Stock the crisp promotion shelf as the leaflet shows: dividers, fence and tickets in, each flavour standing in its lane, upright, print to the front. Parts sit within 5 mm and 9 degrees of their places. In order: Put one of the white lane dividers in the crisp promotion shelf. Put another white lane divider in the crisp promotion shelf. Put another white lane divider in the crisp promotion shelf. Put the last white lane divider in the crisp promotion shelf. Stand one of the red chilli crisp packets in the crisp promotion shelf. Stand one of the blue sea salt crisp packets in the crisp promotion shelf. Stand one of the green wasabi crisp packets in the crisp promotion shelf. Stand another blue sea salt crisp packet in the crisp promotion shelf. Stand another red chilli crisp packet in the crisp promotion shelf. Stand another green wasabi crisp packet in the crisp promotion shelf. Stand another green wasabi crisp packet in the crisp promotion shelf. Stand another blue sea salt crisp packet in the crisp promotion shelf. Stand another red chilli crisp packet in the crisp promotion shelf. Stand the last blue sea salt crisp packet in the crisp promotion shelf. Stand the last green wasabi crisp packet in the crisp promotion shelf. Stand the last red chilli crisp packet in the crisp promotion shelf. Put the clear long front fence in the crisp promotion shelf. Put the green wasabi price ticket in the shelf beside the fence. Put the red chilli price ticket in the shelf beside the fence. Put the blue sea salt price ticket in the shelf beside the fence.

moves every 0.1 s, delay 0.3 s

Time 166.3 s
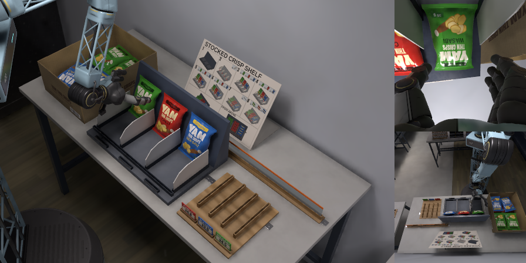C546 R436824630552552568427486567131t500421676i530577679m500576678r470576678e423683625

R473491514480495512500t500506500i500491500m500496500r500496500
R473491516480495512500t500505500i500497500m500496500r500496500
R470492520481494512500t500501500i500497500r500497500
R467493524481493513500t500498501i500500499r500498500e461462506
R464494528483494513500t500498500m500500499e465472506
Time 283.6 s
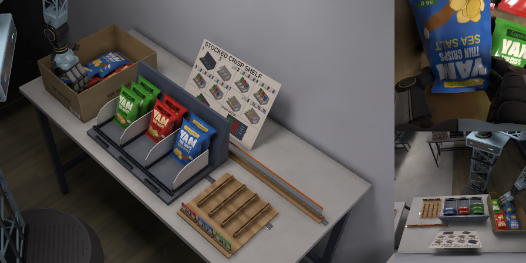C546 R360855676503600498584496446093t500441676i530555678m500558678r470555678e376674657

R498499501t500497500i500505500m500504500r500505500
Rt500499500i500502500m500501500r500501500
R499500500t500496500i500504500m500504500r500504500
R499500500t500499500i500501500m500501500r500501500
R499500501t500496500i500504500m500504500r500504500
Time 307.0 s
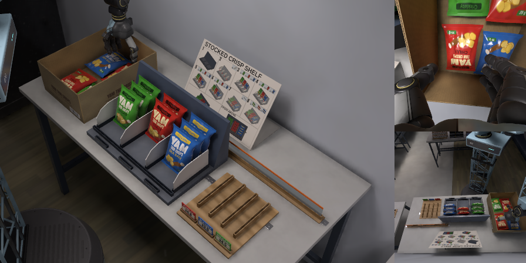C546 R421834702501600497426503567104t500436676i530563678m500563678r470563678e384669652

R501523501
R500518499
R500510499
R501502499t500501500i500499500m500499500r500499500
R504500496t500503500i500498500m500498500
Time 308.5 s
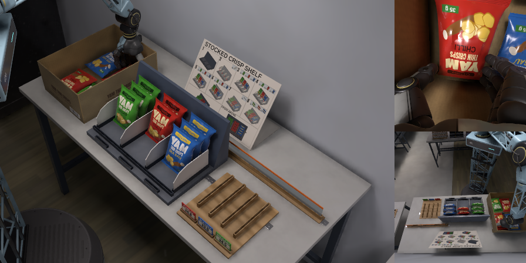C546 R428856704499600498424501565104t500435676i530563678m500563678r470563678e391693652

R499501500499499499500t500499500i500501500m500501500r500501500
R498501500499499499500t500496500i500504500m500504500r500504500
R499500500499500499500t500499500i500501500m500501500r500501500
R498501500499500498500t500496500i500504500m500504500r500504500
R498501501499499498500t500494500i500506500m500506500r500506500
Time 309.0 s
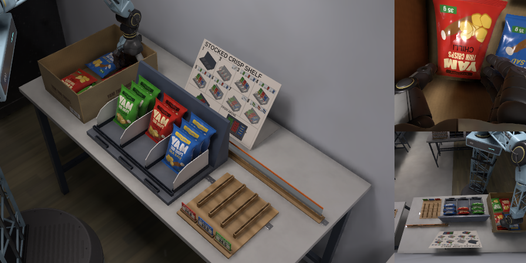C546 R428856705498600500423499564111t500432676i530566678m500566678r470566678e392692651

hold
hold
hold
hold
hold
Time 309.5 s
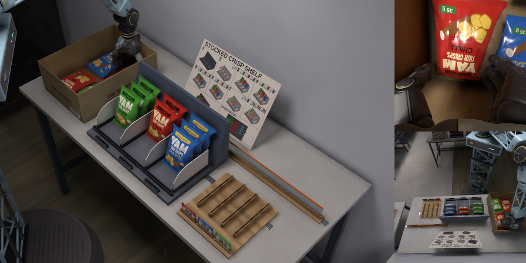C546 R427856705500600498423502564123t500426676i530572678m500572678r470572678e389693653

hold
hold
R500505499500501500500
R499510498501502500500
R499513498501503500500
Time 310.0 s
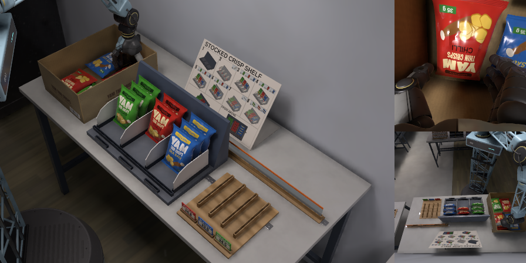C546 R427856705500600498423502564125t500425676i530573678m500573678r470573678e389693653

R500512498501503500500
R499512498502503500500
R499511499t500502500i500498500m500499500r500499500
R499507500501501500500t500501500i500499500m500499500r500501500
R499502501t500504500i500498500m500498500r500499500
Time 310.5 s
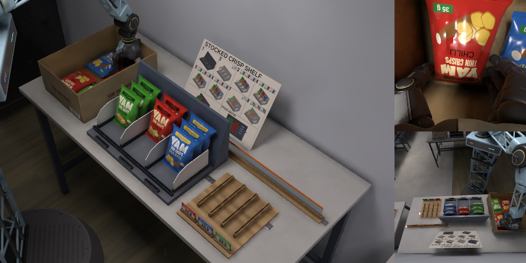C546 R427862704500600499426501567125t500425676i530573678m500573678r470573678e390697653

R498501501t500507501i500497501m500497501r500497501
R498501501t500506501
R498501501t500508501i500497501m500497501r500496501
R498502501r500497500
R498502501i500498500m500498500
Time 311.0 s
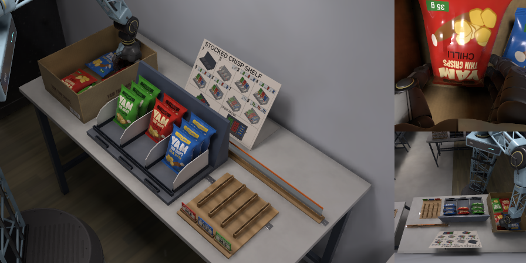C546 R426864705500600501427500568119t500428676i530571678m500571679r470572679e390699652

R498502501t500505500i500498500m500498500r500498500
R498502501t500505500i500498500m500498500r500498500
R498501501t500506500i500497500m500498500r500498500
R497501501m500497500r500498500
R497500501t500505500i500497500r500497500
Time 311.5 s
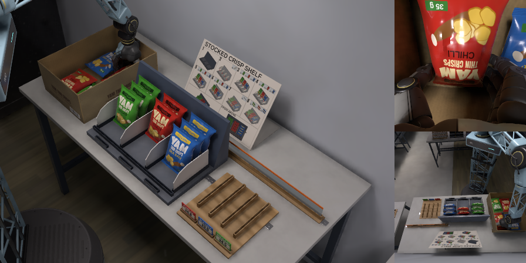C546 R426864705500600501427499568112t500433677i530567679m500568679r470568679e390699652

R498500501t500505500m500498500r500497500
R499499501i500497500m500497500r500497500
R499499501t500504500r500497500
R498499501t500504500i500497500m500497500r500497500
Rt500504500i500497500m500497500r500497500
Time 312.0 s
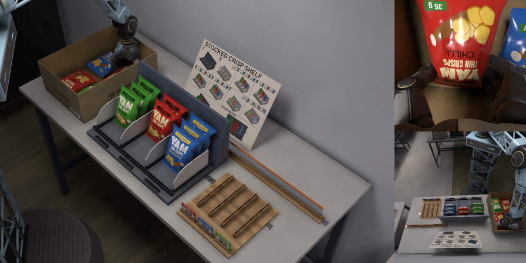C546 R425864706500600501427499568103t500438677i530564679m500565679r470565679e389699653

Rt500504500i500497500m500497500r500497500
Rt500504500i500497500m500497500r500497500
Rt500504500i500497500m500497500r500497500
Rt500504500i500497500m500497500r500497500
Rt500504500i500497500m500497500r500497500
Rt500504500i500497500m500497500r500497500
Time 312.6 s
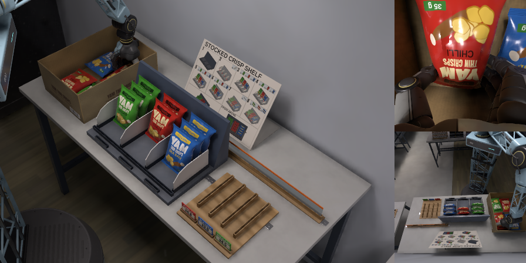C546 R424864706500600501427499568095t500442676i530560679m500560679r470561679e389699653

Rt500504500i500497500m500497500r500497500
Rt500504500i500497500m500496500r500497500
Rt500504499i500496499r500497499
Rt500506499i500495499m500495499r500495499
Rt500506499i500495499m500495499r500495499
Rt500506499i500494500m500494499r500495500
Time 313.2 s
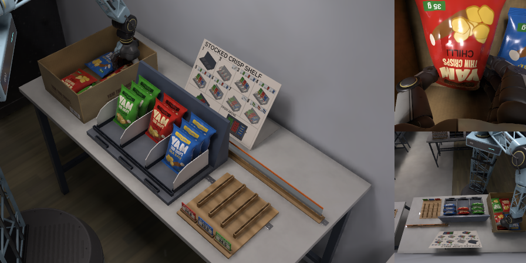C546 R424864706500600501427500568089t500445676i530557679m500557679r470558679e389699653

Rt500505500m500495500r500495500
Rt500503500
Ri500497500m500497500
Ri500497500m500497500
Rt500501500m500498500
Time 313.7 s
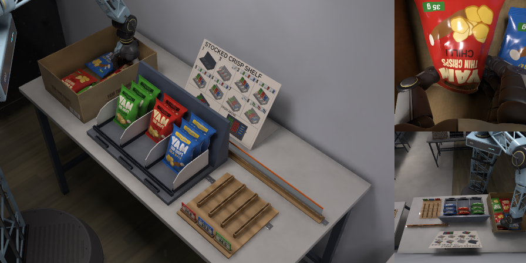C546 R424864706500600501427500568077t500451675i530550678m500551678r470551678e389699653

R500497500i500498500
R500491500
R500483500
R500473500t500500501
R500464500
R500455500t500501500e494457499
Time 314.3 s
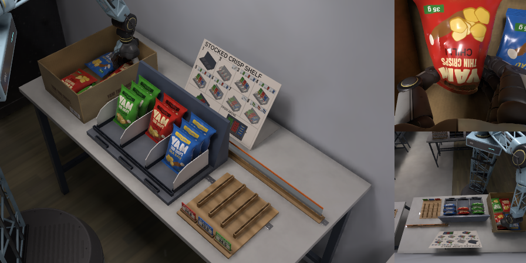C546 R424861706500600501427500568075t500451676i530549678m500549678r470550678e389697653

R500449500
R500447500499500500500
R500449500t500501500
R500456500
R500464500
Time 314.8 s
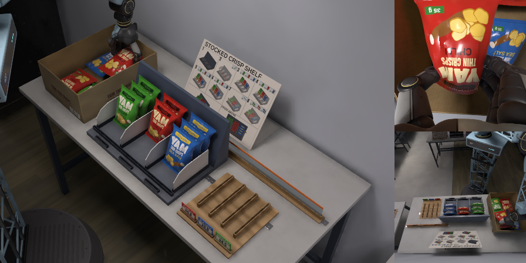C546 R424838706501600501427499568076t500450676i530549678m500549678r470550678e387677653

R500474500
R500483500
R500492500
R500498500
hold
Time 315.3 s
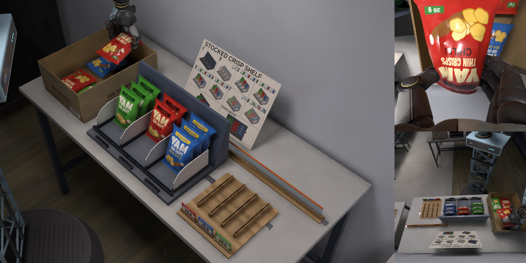C546 R424819706501600501427500568076t500449676i530549678m500549678r470550678e385658649

hold
hold
hold
hold
hold
